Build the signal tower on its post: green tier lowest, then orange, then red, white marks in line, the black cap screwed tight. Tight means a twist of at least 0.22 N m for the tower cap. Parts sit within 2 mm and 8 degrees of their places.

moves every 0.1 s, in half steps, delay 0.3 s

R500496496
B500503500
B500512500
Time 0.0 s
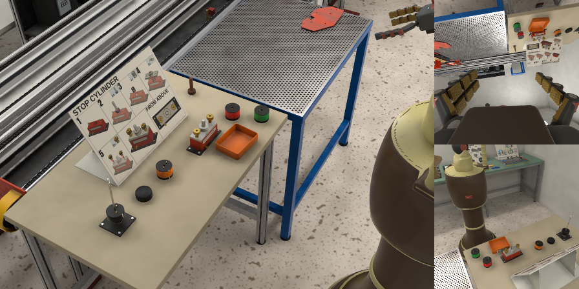C544 R623738622424552540447489416132e661608551

B500523500
R493496491 B500534500
B500544500
B500552499
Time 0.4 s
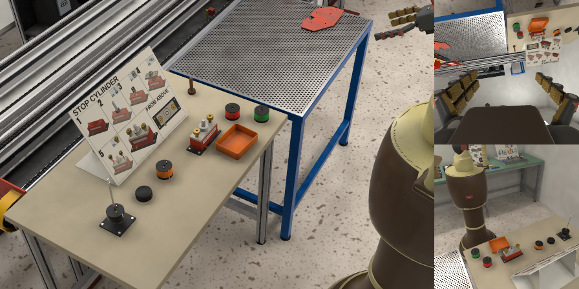C544 R622738621424552540448488416132e659608549

B501557499
B501560500
B500561500
B500559499
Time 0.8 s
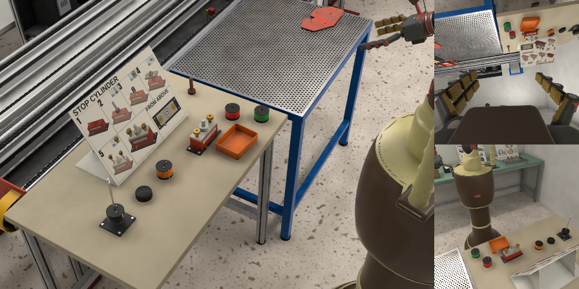C544 R607738606424552540447489416132e647608536

B500554499
B500546500
B500537500
B500527500
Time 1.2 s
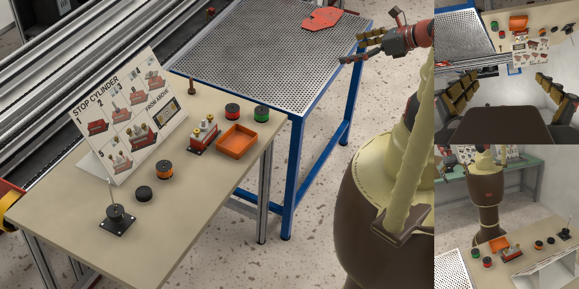C544 R589738589425552540447489416132e629608520

B500515500
hold
hold
hold
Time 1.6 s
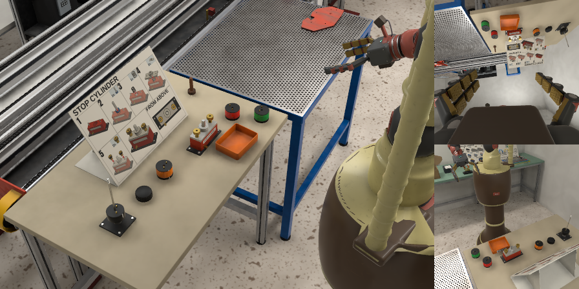C544 R579738579425552541447489416132e618609509

hold
hold
R491496499498496496460
R485498510496492491460
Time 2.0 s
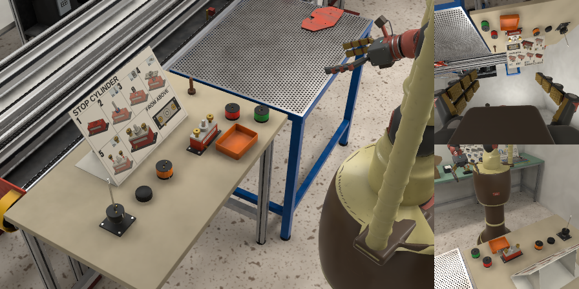C544 R580738580424552540447489416132e617608508

R478498522493486484460
R471500529491482481500
R465500535491480476460
R462502538491478472460
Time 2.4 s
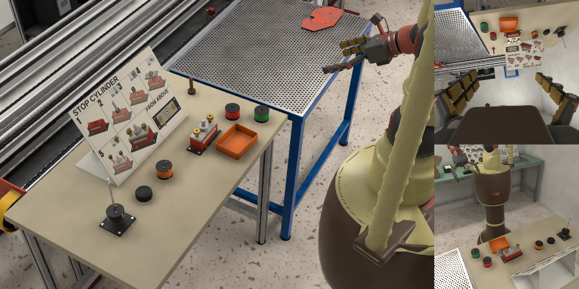C544 R577738581425556536450489414130e616608508

R461500540492476470468
R462500538494476471500
R462502538494476471500
R462504538495476469500
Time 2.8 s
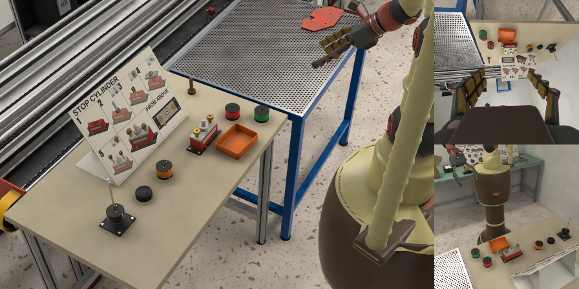C544 R570739589433571520462490408098e611607512

R462506538497476470500
R460506537498476471500
R460506537498476471500
R462506538501476470500
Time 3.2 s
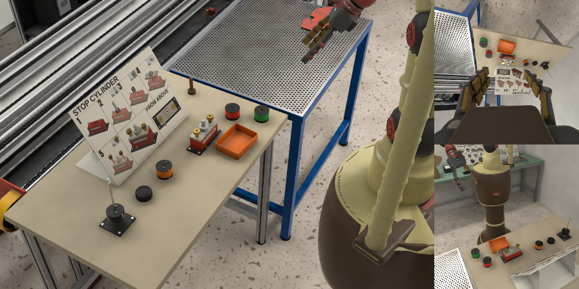C544 R563741597445583506476492403086e605608519

R462508538504476470500
R463508536504476470500
R463510536504476470500
R462510538506476471500
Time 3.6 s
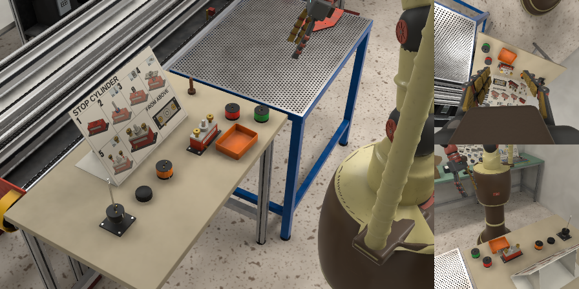C544 R555743606464593497492493401080e596611528

R462512538507476472500
R464512537508476470500
R464512537510476471500
R462512538510476471500
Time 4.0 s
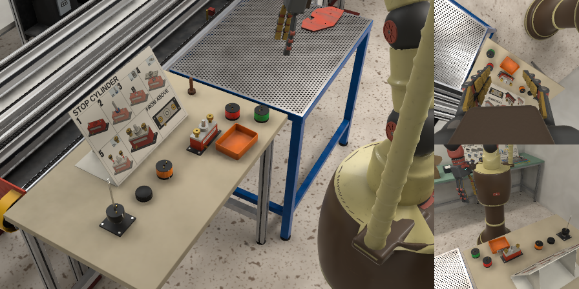C544 R546746616489599494511496401080e586617537

R463514536512474472500
R464516537513474473500
R464516537516476472500
R464516537515476474500
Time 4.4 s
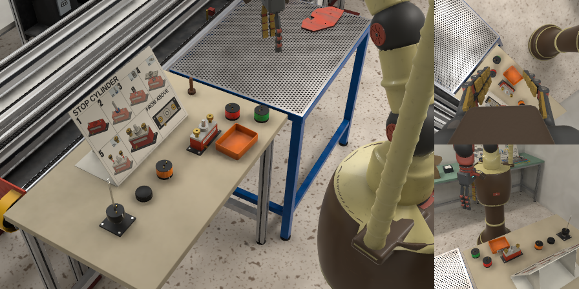C544 R538749625511599500528497404080e574625543

R468514535514478476500
R474512529514482480500
R483510518510486487500
R492504509507490492500
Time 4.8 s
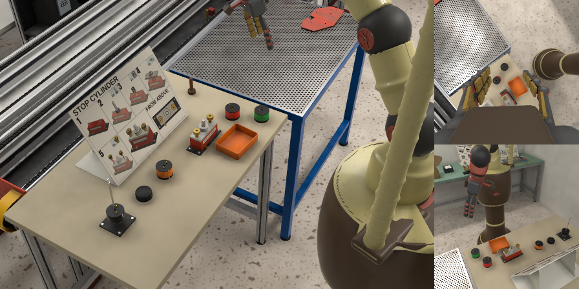C544 R530753634529595513544499410080e562634547

R498500503
hold
hold
hold
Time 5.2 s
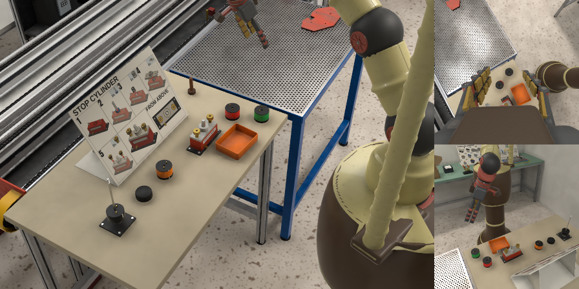C544 R527756638536591522552500414080e556639548

hold
R504496498
R505494496
hold
hold
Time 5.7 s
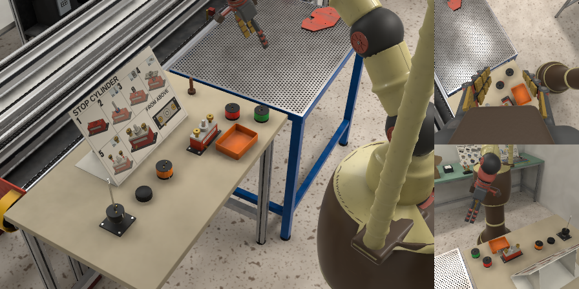C544 R527756638536591522552500415080e556639548

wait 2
R501498498
R501504498e490522508
R502516497e490532508
R502528497e491544507
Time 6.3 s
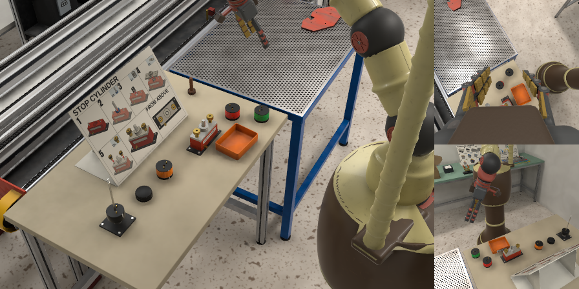C544 R527755638536591522552500415080e556639548

R502534497e491550507
R501542498e490556508
R503546499e489558510
R503544499e491556511
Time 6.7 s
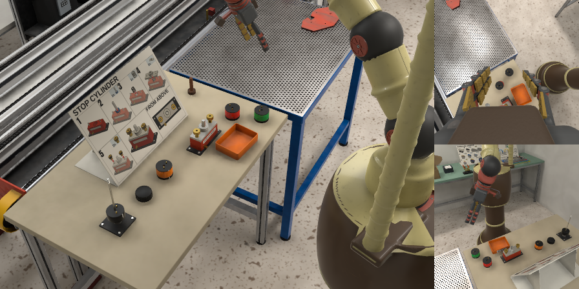C544 R527758638536591522552500414080e556643548

R504536498e493550508
R502534497e491550507
R502534497e491552507
R501534498e491552507
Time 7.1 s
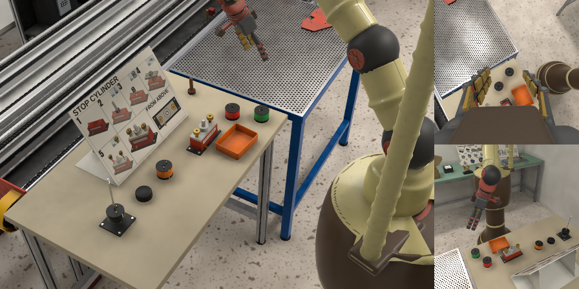C544 R527768638536591522552500415080e556652548

R501532498e493550508
R501534498e491550507
R501534498e491550507
R501536498e492552509
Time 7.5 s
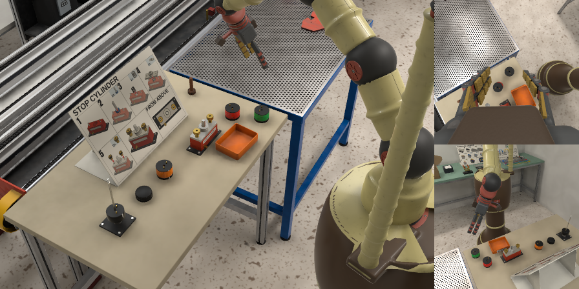C544 R527777638536591522552500415080e556660548

R504532498e493550508
R504536498e493552508
R501536498e493552508
R501536498e490552508
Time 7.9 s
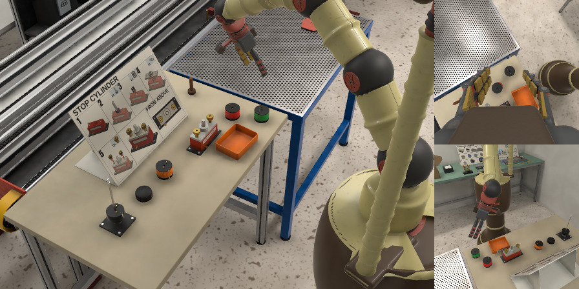C544 R527785638536591522552500415080e555668548

R501534498e491548507
R502530497e493546508
R502530497e493546508
R501528498e493546508
